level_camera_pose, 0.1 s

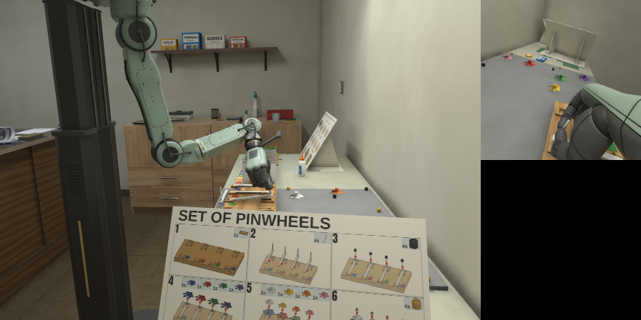R 98 413 1317, 32 94 -14, -26 -6 -96, 0, tips 23 46 128, 25 64 131, 8 54 76, -14 51 68. Base. Camera 498, -1 22 98, 100 2 0
R524603579532594486474494404000t500500500i500500500m500500500r500500500 B500500500

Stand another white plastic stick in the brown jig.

R524604579534593486474495404000t501507497i501494497r500500501
